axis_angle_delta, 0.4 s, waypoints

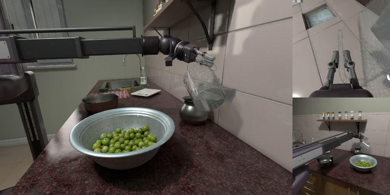R 586 871 272, 91 25 -33, -38 21 -90, 9. Camera 931 472 293, -87 41 -27, 44 90 -4

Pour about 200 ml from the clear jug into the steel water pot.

position: 1.1 -0.6 -1.3; rotation: 0.48 0.88 -0.01 5.3; gripper: 0.0
